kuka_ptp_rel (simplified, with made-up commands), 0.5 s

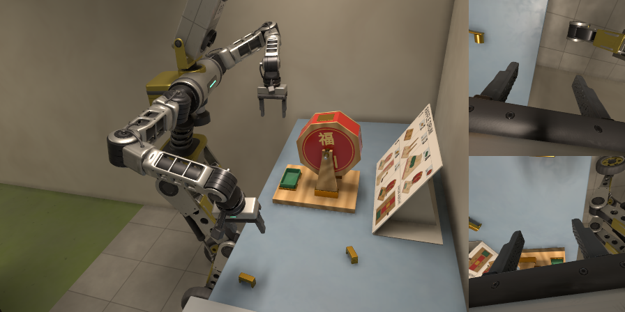R joints 70 98 -80 86 -62 78 -105, 334 -521 150, 14 38 -91, -99 7 -13, 70. L joints 113 42 -107 131 -77 78 -12, 310 129 197, -2 0 -100, -99 11 2, 78. Torso joints 383. Base. Camera 546 -1263 808, -25 83 -49, 97 23 -11

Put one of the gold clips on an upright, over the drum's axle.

R: PTP_REL {A1 -7.18, A2 -10.04, A3 -6.98, A4 -25.66, A5 13.54, A6 -0.05, A7 -8.79}
L: PTP_REL {A1 0.00, A2 0.08, A3 -0.01, A4 0.06, A5 -0.02, A6 -0.01, A7 -0.01}
